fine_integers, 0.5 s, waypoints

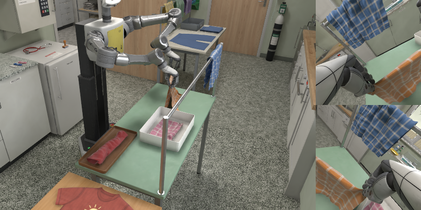R 639 -165 1037, 1 0 -100, 95 31 1, 0, tips 17 40 134, 24 54 136, 6 53 133, -12 51 131. L 568 73 1037, 0 0 -100, -98 -22 0, 0, tips 16 -39 135, 25 -52 135, 7 -52 136, -11 -51 132. Base. Camera 1168 -1698 1847, -32 80 -51, 92 40 4
63925,-16452,103659,18372,25433,69,0,1691,4031,13361,2389,5404,13560,574,5263,13339,-1153,5101,13133,56805,7333,103707,-24550,19600,-62,0,1645,-3852,13539,2536,-5222,13512,722,-5195,13590,-1146,-5129,13163,0,0,0

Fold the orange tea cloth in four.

62025,-18360,106659,16131,26964,23,0,1929,6633,12210,2050,3613,12723,569,4791,13112,-1154,5096,13134,50773,3644,106707,-25650,18115,102,0,2033,-7189,12108,2008,-3551,12712,584,-4328,13064,-1146,-5207,13161,14,4,0
